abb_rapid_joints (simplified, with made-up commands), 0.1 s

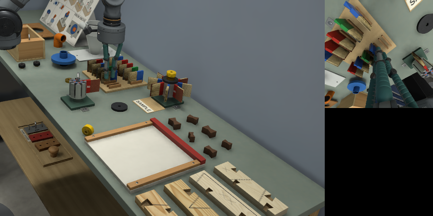R joints 8 0 33 104 -13 50 -20, 582 -68 49, 0 0 -100, -2 -100 0, 15. Torso joints 710. Base. Camera -134 -1292 685, 56 68 -47, 81 -58 12
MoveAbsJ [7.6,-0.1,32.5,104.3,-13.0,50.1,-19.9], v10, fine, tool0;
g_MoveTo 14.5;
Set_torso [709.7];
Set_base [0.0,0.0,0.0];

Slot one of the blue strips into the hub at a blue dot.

MoveAbsJ [7.6,-0.2,32.0,104.1,-13.2,51.0,-20.1], v20, fine, tool0;
g_MoveTo 8.7;
Set_base [0.0,-0.1,0.0];
